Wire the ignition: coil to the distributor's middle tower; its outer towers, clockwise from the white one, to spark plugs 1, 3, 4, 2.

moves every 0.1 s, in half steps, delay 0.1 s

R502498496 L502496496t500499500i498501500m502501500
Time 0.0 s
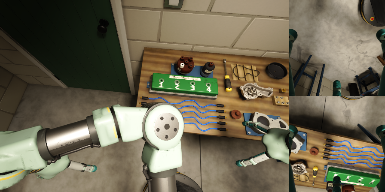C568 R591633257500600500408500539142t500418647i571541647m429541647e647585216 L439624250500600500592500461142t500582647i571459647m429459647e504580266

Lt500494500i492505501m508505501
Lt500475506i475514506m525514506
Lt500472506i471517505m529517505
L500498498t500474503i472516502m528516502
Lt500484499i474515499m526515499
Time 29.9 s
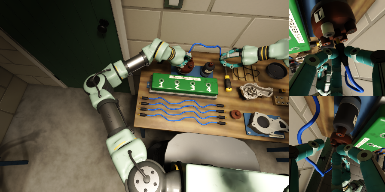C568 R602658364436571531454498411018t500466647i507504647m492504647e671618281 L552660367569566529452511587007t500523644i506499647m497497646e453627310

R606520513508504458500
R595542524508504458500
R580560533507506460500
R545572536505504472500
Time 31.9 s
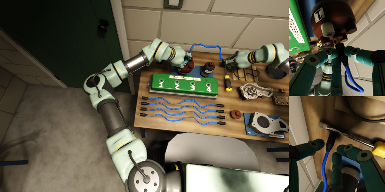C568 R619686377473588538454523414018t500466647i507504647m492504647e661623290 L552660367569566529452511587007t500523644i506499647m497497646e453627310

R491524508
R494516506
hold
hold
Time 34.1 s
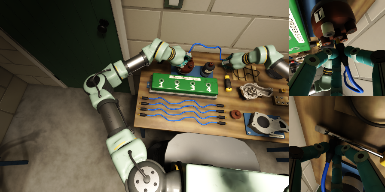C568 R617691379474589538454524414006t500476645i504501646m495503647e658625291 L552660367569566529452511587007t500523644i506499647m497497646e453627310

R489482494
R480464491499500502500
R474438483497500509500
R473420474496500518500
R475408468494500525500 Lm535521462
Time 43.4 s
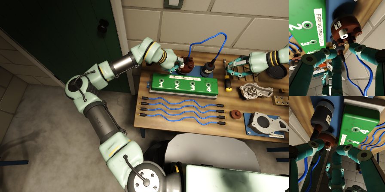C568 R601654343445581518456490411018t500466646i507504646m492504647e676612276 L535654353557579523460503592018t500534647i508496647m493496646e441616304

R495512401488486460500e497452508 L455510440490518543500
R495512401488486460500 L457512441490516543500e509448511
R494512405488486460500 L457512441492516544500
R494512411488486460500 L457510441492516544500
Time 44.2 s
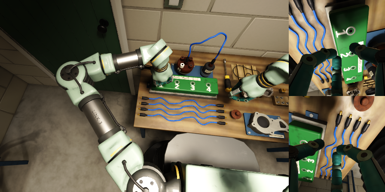C568 R600660311488599499468495405018t500466646i507504646m492504647e670598283 L517660332512599505481497598018t500534647i508496647m493496646e444600306

R496514442489486458500 L459514442492516544500
R499514447489486458500 L459512442490518543500
R500514451488486460500 L459512442490518543500
R500516458488486460500 L459514442490516543500
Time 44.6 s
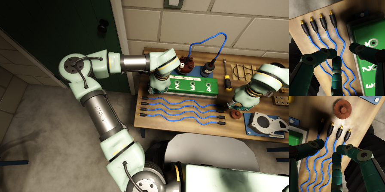C568 R600663301514599492475496403018t500466646i507504646m492504647e658593293 L509663322487599500492499600018t500534647i508496647m493496646e449594309

R498516461488486460500 L459516440492516544500
R500518464488486460500 L459516440492516542500
R500520464488486460500 L459520440492516542500
R497524465490486461500 L461524440490516541500
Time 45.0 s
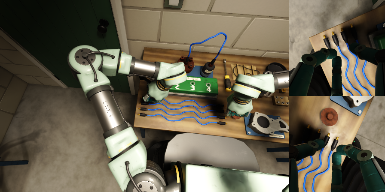C568 R601666295538592487482493402018t500466646i507504646m492504647e643591301 L500666312461592498502503600018t500534647i508496647m493496646e458591313

R494532466490486461500 L465530442490516541500
R491544471492488468500 L477542448492514535500
R486556478493492477500 L491554459495512528500
R486556487496496486500 L503556473
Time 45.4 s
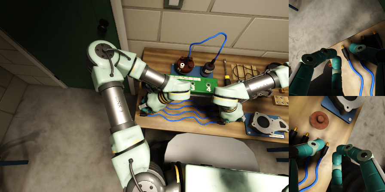C568 R600672290559580485488491401018t500466646i507504646m492504647e626596308 L494672303441580499510509599018t500534647i508496647m493496646e470595319

R485548493 L509548486497502508500
R491528497 L508528494
L506512496
hold
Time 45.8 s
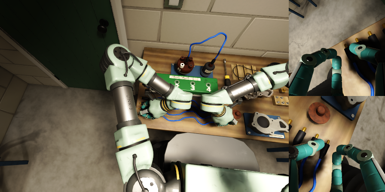C568 R598680289562577485489490401018t500466646i507504646m492504647e621601309 L495680301436577499511511599018t500534647i508496647m493496646e474601321

hold
hold
hold
hold
R503498499
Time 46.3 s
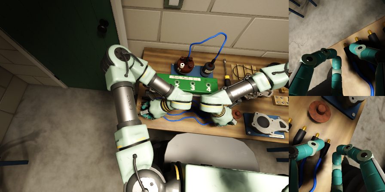C568 R598680289562577485489490401018t500466646i507504646m492504647e622601309 L495680301437577499511511599018t500534647i508496647m493496646e474601321

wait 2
R497508497501500504500 L506506496499500496500
R492518493499500508500 L511514491501500492500
R484530490501500511500 L519528487500500487500
R480538489502500513500 L522536486499500485500
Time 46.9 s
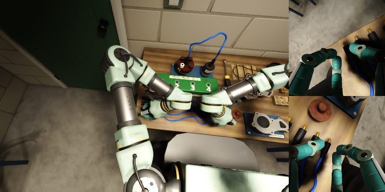C568 R597682288560579485489489401018t500466646i507504646m492504647e622604309 L496682300439579499511510599018t500534647i508496647m493496646e474604321

R484546490502500511500 L519544487498500487500
R490548492 L513548492
R495540496 L506540496
R499528496 L501528496501500498500
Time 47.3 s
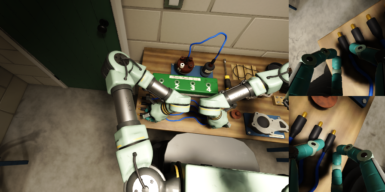C568 R594690287555582486490490401018t500466646i507504646m492504647e622611309 L499690298444583498512511599018t500534647i508496647m493496646e473611321

R503514492500500500500 L496514492502500501500
R506506487499500496500 L492506487501500504500
R515502488499500491500 L483502488501500511500
R520500492499500489500 L477500494501500515500
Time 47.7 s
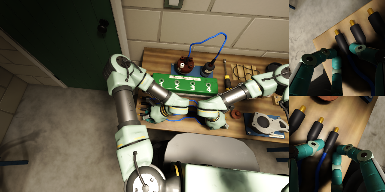C568 R595694286556581485490490401018t500466646i507504646m492504647e621613309 L498693297443582498512510599018t500534647i508496647m493496646e474613321

R520500498499500489500 L478500501501500515500
R515500501499500491500 L485500506502500511500
R508502501 Lt500499500
R504504499 L497502501
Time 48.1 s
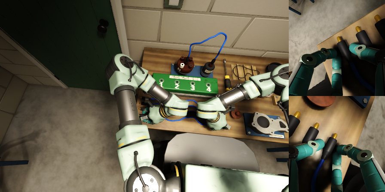C568 R598694286561578485489489401017t500466646i507504646m493504647e620613310 L495694298437578499511510599018t500534647i508496647m493496646e476613321

Rt500500501m501500499 L501502498t500499499
hold
hold
Rt500499501
Rt500498501 Lt500501501m500500501
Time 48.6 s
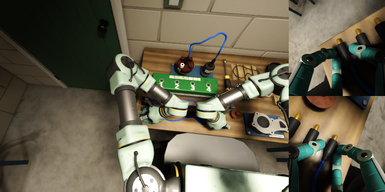C568 R598694286562577485489490401016t500468646i507504646m493504646e620613310 L494694298436577499511510599017t500533646i508496647m493496646e476613321

Rt500504500i496499500m503498500 Lt500498501i496502500m503502500
Rt500505500i496498500m504498500 Lt500497501
Lt500496501
R501502496t500505500 Lt500495500
Rt500505500 Lt500494500
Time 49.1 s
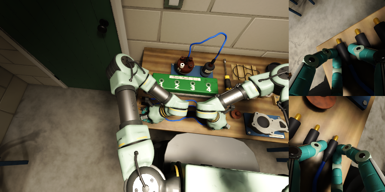C568 R598694286562577485489490401012t500472646i507502648m494503648e620613310 L494694298436577500511509599014t500530647i507497648m494497647e476613321

Rt500501500 Lt500494500
Rt500516493i476488483m522487483 Lt500499499i496501498
Rt500532482i461479460m538478460 Lt500483493i476512483m522512484
Rt500541472i455476439m544475440 Lt500468482i461521460m537521462
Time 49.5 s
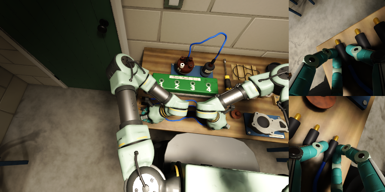C568 R598694286562577485489490401007t500475645i506501647m496502647e620613310 L494694298437577500511509599010t500526646i506498647m494498647e476613321

Rt500539473 Lt500464477i458523449m541523451
Lt500462474i456524443m542523445
Rt500537475 Lt500462473i456524439m543524442
Lt500463474
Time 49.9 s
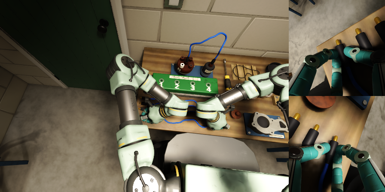C568 R598694286562577485489489401005t500478644i506502647m497503646e620613310 L494694298436577499511510599006t500522644i505498647m496497646e476613321

Lt500465477i457524443m541525446
Lt500470483i460522454m538523456
Lt500474486i463521461m535521463
R499496497 L501494498
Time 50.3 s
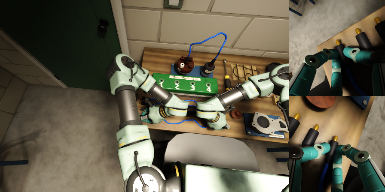C568 R598694286562577485489489401005t500478644i506502647m497503646e620613310 L494694298436577499511510599006t500522644i505498647m496497646e476613321

R497476497501500503500 L503474497
R494448498502500507500 L507446498499500496500
R490416499504504518500t500532480i457477448m540476450 L513416498499496483500
R485398501505506529500t500527485i461479458m536478460 L518400498500494470500
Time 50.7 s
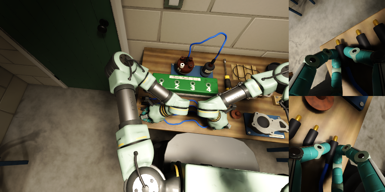C568 R597687286558580485489490401006t500478644i506502647m497503646e622608309 L495687298439579499511510599006t500523644i505498647m496497646e474607321

R477398505508508539500t500526486i462480461m535478462 L518400504499492460500
R471410511509510541500 L519412513500494458500
R464426519511512542500t500530483i459478454m538477455 L515428530498494457500
R458440530511514542500t500526486i462480461m535479462 L514442545497494459500
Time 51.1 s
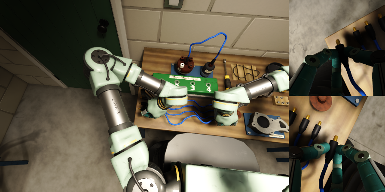C568 R591671288537592488485493401006t500477644i506502647m497503646e636598305 L499671300461592496509508599006t500523644i505498647m496497646e457597314

R451450538514516541500 L514452560497494459500
R447456543514516541500 L512460565497496459500
R443462544514516541500 L512466572497496459500
R442466548514516541500 L510470575497496459500
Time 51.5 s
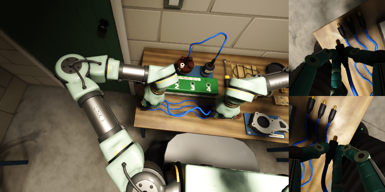C568 R581664296512599494477496403006t500477644i506502647m497503646e644597302 L502664311486599492508509599006t500523644i505498647m496497646e442595305

R439472549514518539500 L514472578496496461500
R440476552514518539500 L518474578496498461500
R438482551514518539500 L526476579496498461500
R440486552516518541500 L533476579497496459500
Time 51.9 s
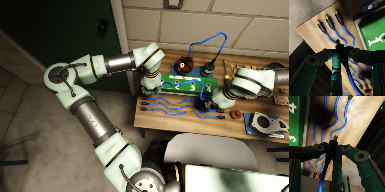C568 R570659306488599502467498406006t500477644i506502647m497503646e647603301 L506660326510599489509510599006t500523644i505498647m496497646e437598301

R439490549516518539500 L539476577497496459500
R439494549516518539500 L544474576499496460500
R439500549514518539500 L553474575498498461500
R439506549514518541500 L559476575496496461500t500471484i461521457m536522459
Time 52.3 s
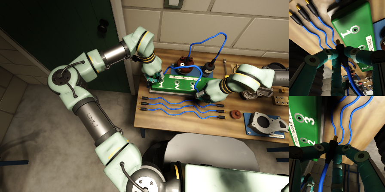C568 R558658316466593514457498410006t500477644i506502647m497503646e647612300 L514656340535593487509510599006t500523644i505498647m496497646e439603303

R439512549516518541500 L565478575497496459500t500473486i463520461m535521463
R437516550516518541500t500528484i461479457m537478459 L570478574497496459500t500471484i461521458m536522460
R434520552516518539500t500527486i462480461m535478462 L575480572497498459500
R429520554514518539500t500530482i459478453m538477455 L579484571496498461500t500468480i459523450m539523452
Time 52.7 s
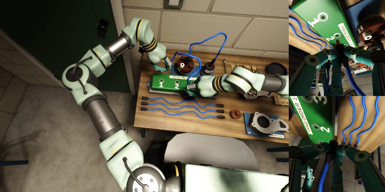C568 R546661326447580527448495414006t500477644i506502647m497503646e645627299 L527652353557581485510511599006t500523644i505498647m496497646e447608309

R419526559515518537500t500528484i461479457m537478458 L581496566498496463500t500464476i456524443m541524445
R412528561514516534500t500532481i458477450m540476452 L582508557499496466500t500463475i456524440m542525442
R411532556509510522500t500535477i456476443m542475445 L571528534499496477500
R418530548506506513500t500537475i455476439m542474441 L554540514500498487500
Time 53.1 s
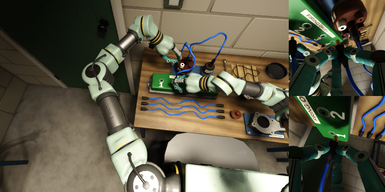C568 R531666338435566539442490419006t500478644i506502647m497503646e635643298 L541653364572567484511511599006t500522644i505498647m496497646e459616315

R435524537 L539542498
R451516526 L525534494t500467480i458523449m540524451
R475508513t500534477i456476443m541475445 L515518492t500472484i462521458m536522460
R490502503t500530483i459478453m538477455 L508506494t500474486i463520461m535521463
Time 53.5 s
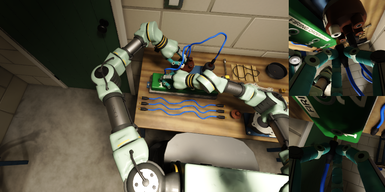C568 R521670344434564540441490420005t500478644i506502647m497503646e625646299 L547660364574566484511511599006t500522644i505498647m496497646e462621316

Rt500526486i462480461m535478462
hold
hold
R501496498
L501498496501500498500
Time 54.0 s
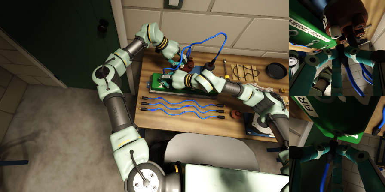C568 R520670344434564540441490420006t500478644i506502647m497503646e625646299 L547660364574566484511511599006t500523644i505498647m496497646e462621316

R501500498496500499500 L499502496504502495500
R503506499495502496500 L499506496507504492500
R501508498495502496500 L499510496506504494500
R501510496e496496501 L499510496
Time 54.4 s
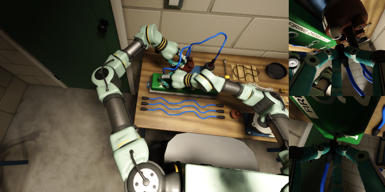C568 R520671344436566539440489420006t500478644i506502647m497503646e624646300 L547661364576564485513508599006t500523644i505498647m496497646e461623315

R501510496 L501510498
R503512497 L501510496
R503514497 L503514497
R503516497t500528484i461479457m537477458 L503516497500500500500t500471484i461521458m537522460
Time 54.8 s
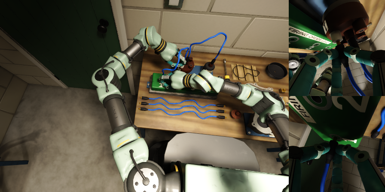C568 R520673344436566539440489420006t500478644i506502647m496503646e624646299 L546663364576563485514507599006t500523644i505498647m496497646e461624314

Rt500532481i458477450m540476451 Lt500468480i459523450m539523452
Rt500535477i456476443m542475444 Lt500464476i457524443m541524445
Rt500536476i455476440m543474441 Lt500463475i456524440m542525442
hold
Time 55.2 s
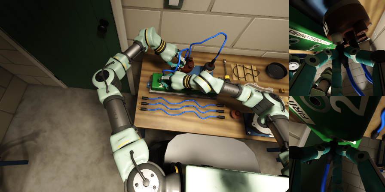C568 R520673344435565540441490420005t500478643i505502647m497504646e624647299 L546664364576563485514506599006t500522644i505498647m496497646e461625314

L503508497
hold
R503512499
R503518499 L503514497
R503526499 L503522497
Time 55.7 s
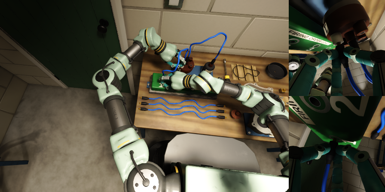C568 R520674344435565540441490420005t500479643i505502647m497504646e624647299 L546664364576563485514506599006t500522644i505498647m496497646e461625314

R501528498 L503528497
R503534499 L503532497
R503540499 L503534497
R502544501 L503538497
